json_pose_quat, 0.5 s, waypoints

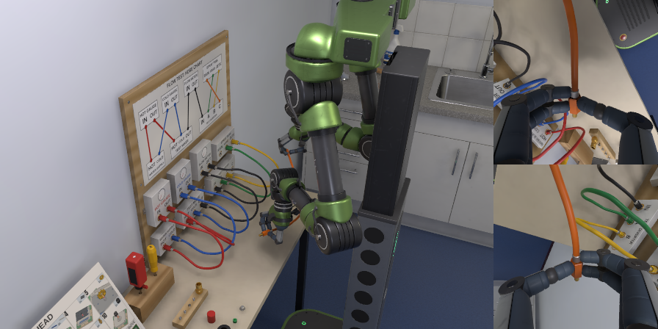R 323 -291 1040, 41 9 -91, 76 51 40, 7, tips 0 -10 125, 12 13 131, -12 14 132. L 233 133 977, 43 -12 -90, -68 61 -40, 6, tips 0 10 125, 12 -13 131, -12 -14 131. Base. Camera -260 1354 2106, 36 -76 -54, -91 -42 -1
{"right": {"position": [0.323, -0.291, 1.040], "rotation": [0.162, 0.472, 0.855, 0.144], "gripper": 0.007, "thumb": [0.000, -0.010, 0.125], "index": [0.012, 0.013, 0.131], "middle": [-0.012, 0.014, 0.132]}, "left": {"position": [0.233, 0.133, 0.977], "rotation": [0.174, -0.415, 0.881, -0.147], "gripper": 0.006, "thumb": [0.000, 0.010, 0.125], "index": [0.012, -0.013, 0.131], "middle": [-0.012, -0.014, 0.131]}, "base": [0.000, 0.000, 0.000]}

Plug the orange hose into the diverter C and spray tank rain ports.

{"right": {"position": [0.380, -0.342, 1.040], "rotation": [0.141, 0.321, 0.913, 0.209], "gripper": 0.000, "thumb": [0.000, 0.000, 0.120], "index": [0.012, 0.001, 0.124], "middle": [-0.012, 0.000, 0.124]}, "left": {"position": [0.233, 0.012, 1.027], "rotation": [0.155, -0.234, 0.929, -0.240], "gripper": 0.000, "thumb": [0.000, -0.001, 0.119], "index": [0.012, -0.001, 0.123], "middle": [-0.012, -0.001, 0.123]}}
